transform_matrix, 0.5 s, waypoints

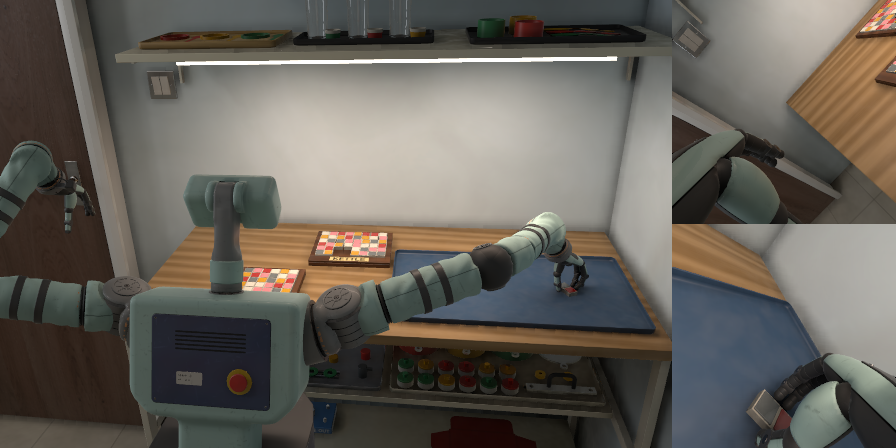R 530 -742 858, 0 0 -100, 45 -89 0, 31, tips 13 17 104, 18 61 105, 3 61 105. L 334 418 1092, 0 0 -100, -100 0 0, 81, tips 13 10 103, 18 -89 104, 3 -90 105. Base. Camera -839 -382 1643, 90 15 -41, 15 -99 -3
right matrix: 0.893 0.451 -0.003 0.530 0.451 -0.893 -0.002 -0.742 -0.004 0.000 -1.000 0.858; gripper: 0.031; thumb: 0.013 0.017 0.104; index: 0.018 0.061 0.105; middle: 0.003 0.061 0.105
left matrix: 0.002 -1.000 -0.004 0.334 -1.000 -0.002 -0.003 0.418 0.003 0.004 -1.000 1.092; gripper: 0.081; thumb: 0.013 0.010 0.103; index: 0.018 -0.089 0.104; middle: 0.003 -0.090 0.105
base: 0.000 0.000 0.000

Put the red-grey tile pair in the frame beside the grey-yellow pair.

right matrix: 0.893 0.451 -0.003 0.530 0.451 -0.893 -0.002 -0.741 -0.004 0.000 -1.000 0.860; gripper: 0.026; thumb: 0.013 0.021 0.104; index: 0.018 0.056 0.105; middle: 0.003 0.057 0.105
left matrix: 0.002 -1.000 -0.004 0.334 -1.000 -0.002 -0.004 0.418 0.004 0.004 -1.000 1.092
